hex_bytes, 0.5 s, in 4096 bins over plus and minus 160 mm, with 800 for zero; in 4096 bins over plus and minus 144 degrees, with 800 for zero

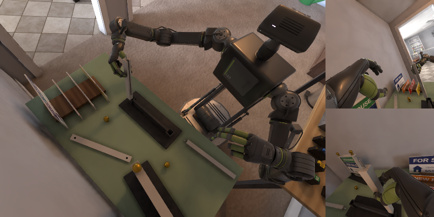R -108 655 495, 58 57 -58, -68 -4 -73, 18, tips 15 29 124, 23 62 126, 6 62 125, -10 43 56, -22 42 51. L 245 497 154, -70 57 42, 64 77 2, 46, tips 15 -16 124, 24 -77 126, 6 -77 125, -10 -40 66, -21 -39 60. Base. Camera 961, 9 90 43, 100 -10 0

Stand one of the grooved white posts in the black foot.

76A7EC86981E800818F6680080080080080080080080080080080080080080080080080080080080080084C800800800800800800800800800800800800800800800800800800
